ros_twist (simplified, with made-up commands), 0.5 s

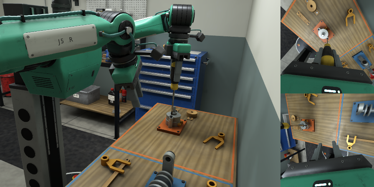R 454 -240 195, 16 39 -91, 10 -92 -38, 32. L 529 -28 216, -1 -2 -100, 49 -87 1, 29. Base. Camera 615 -777 398, -26 91 -32, 96 29 4

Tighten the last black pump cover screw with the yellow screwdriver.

right_twist: {linear: {x: 0.000, y: 0.000, z: 0.000}, angular: {x: 0.00, y: 0.00, z: 0.00}}
right_gripper: {position: 0.032}
left_twist: {linear: {x: 0.000, y: -0.001, z: 0.000}, angular: {x: 0.00, y: 0.03, z: 2.26}}
left_gripper: {position: 0.000}
cmd_vel: {linear: {x: 0.000, y: 0.000}, angular: {z: 0.000}}
